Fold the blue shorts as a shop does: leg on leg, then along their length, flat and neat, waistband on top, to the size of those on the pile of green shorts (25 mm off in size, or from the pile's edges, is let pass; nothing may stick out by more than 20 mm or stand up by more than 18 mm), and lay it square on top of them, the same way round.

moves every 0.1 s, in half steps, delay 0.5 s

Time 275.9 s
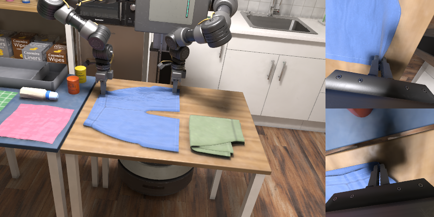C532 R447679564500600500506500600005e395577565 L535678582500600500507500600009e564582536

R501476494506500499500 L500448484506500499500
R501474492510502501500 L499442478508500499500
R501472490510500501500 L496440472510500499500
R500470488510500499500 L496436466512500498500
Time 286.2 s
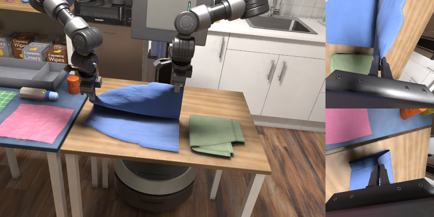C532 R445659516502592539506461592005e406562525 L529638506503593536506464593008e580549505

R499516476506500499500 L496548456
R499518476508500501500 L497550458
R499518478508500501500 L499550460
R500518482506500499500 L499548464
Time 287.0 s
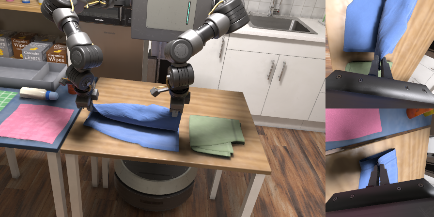C532 R444665505503587549506451587005e422569517 L528656488503593538506462592008e564563505

R501514490504500499500 L499528478
R501510492 L500526482494500501500
R499510494502500500500 L498522484
R499510494502500500500 L500520486496500501500
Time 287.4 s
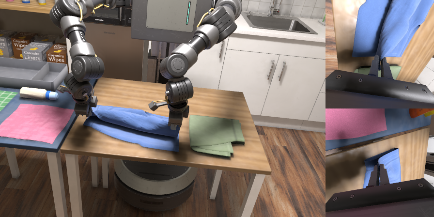C532 R443668501503585552506448585005e429573514 L528665481502593536506464593008e556572507

R499508494 L500516488496500501500
R501504496 L501510494
L500504498
hold
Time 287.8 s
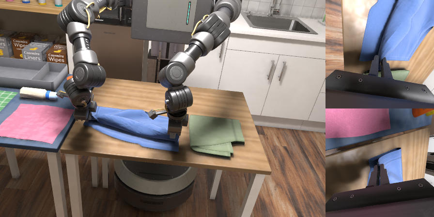C532 R443671499503584555505445584005e435577513 L527671476502595533506467594008e553578508

R500500502502500500500
R500500500
hold
hold
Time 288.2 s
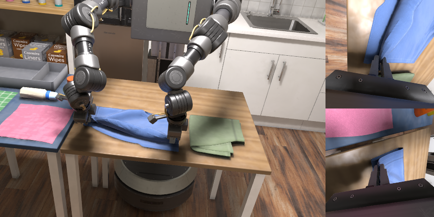C532 R443673498503583555505445583005e437578513 L528674474502595531506469595008e552580509

hold
hold
R498500502
R498500502
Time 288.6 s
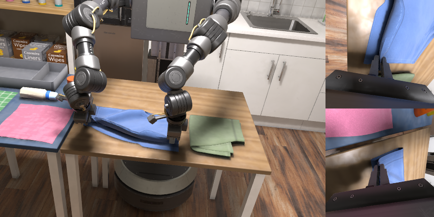C532 R443673498504583556505444583005e438579513 L527674474502595531506469595008e552580509

hold
hold
hold
hold
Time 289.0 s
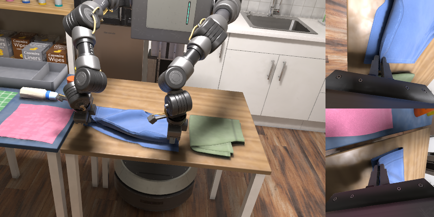C532 R443673498504583556505444583005e438579513 L527674474502595531506469595008e552580509

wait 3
R501500504 L500500502
R501500506 L501502504502500500500
R501502506502500500500 L501502506
R499502508504500499500 L501504508502500500500
R499502510504500499500 L503504508504500499500
R501502510504500499500 L503504510
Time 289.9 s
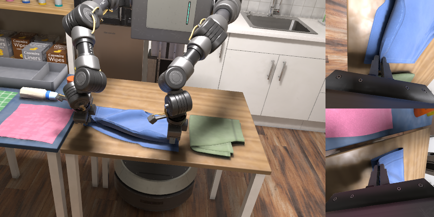C532 R443673499503583556505444583005e437579513 L527674475502595531506469595008e552580509

R501502508 L501502508502500500500
R501502506 L501502506
hold
L500500502
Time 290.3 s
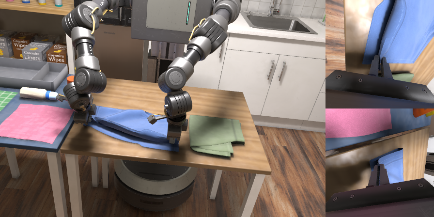C532 R443673500504582557505442582005e437579513 L528675476502594533506467594008e552581509

hold
hold
hold
hold
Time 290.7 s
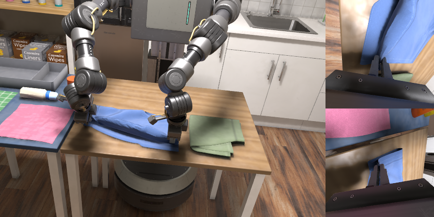C532 R443674501504581558505442581005e437580513 L528675477502594534506466594008e553581509

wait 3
R502496500500500500510 L500498500500500500506
R502494500500500500519 L500496500500500500516
R500492498 L500494500
R499490496498500500520 L500494498496500501510
R499490496494500501500 L499494496
R500490498494500501510 L501492496496500501509
R500490498496500501500 L500494498496500499500
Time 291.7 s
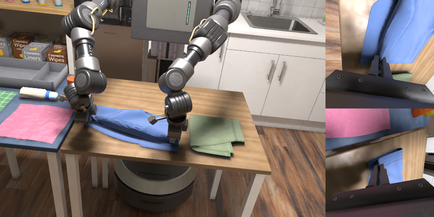C532 R444673501504581558505442581007e437579513 L528675477502594534506466594020e553581509

R499490496496500501508 L499494496494500499508
R501490496496500501500 L499494496494500501500
R499488496494500501504 L501492496494500501504
R499480496490500501500 L499484496494500501500
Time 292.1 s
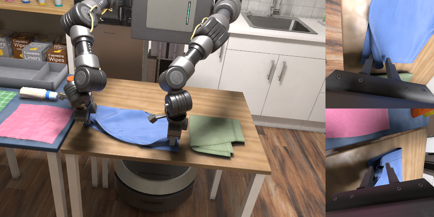C532 R443671501504583556505444582040e434577513 L528674476502595532506468595041e554579508

R499472492488500500500 L499474492492500501500e519480494
R499466492486500500500 L499466492490500501500
R499466494486500502500 L501464494492500501500
R501476496 L501476496494500501500
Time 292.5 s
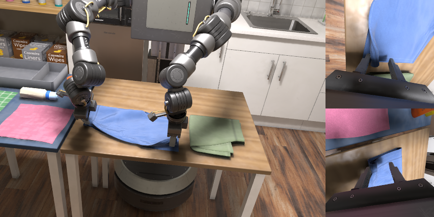C532 R443669500503584554505446584056e431574514 L528673476502596528506472596056e557576507

R502492498498500500503 L500490500498500500503
L500500500
hold
hold
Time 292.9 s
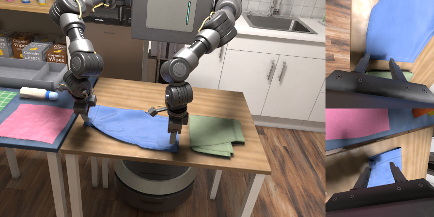C532 R443663498503589546506454589056e423567517 L528667474501598522506478597056e562570505

R500498502
hold
hold
hold
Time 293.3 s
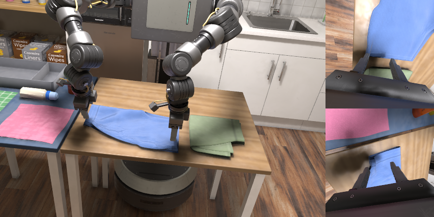C532 R443662498502590544506456590059e422566517 L528665474501598521506479598059e562569505

R500500502498496498500 L506490501498496498500
R499498504496490497500 L512480502498492498500
R499496504495488495500 L517472504496488499500
R501494504495488495500 L519472504496488499500
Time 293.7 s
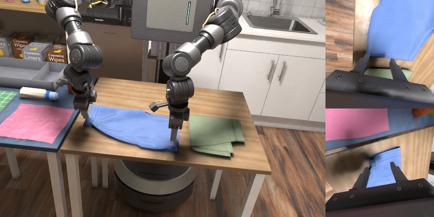C532 R443661498502590544506456590059e422566517 L528665474501598521506479598059e562569505

R500496502496486497500e490484503 L521470503496488499500
R500496502493484495500 L521468503496486499500
R501496504493482495500 L523464503494484499500
R499496506493482495500 L527464507494484499500
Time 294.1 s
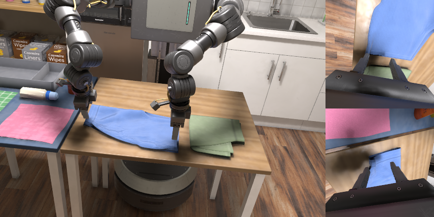C532 R443661499502591542500458591059e420565518 L530662474501598519501481598059e567566504

R499496506493480493500 L529464508494482499500
R499496506493480491500 L533464508494480497500
R501496506491476491500 L535466508494478497500
R501496506491474491500 L538470511494478497500
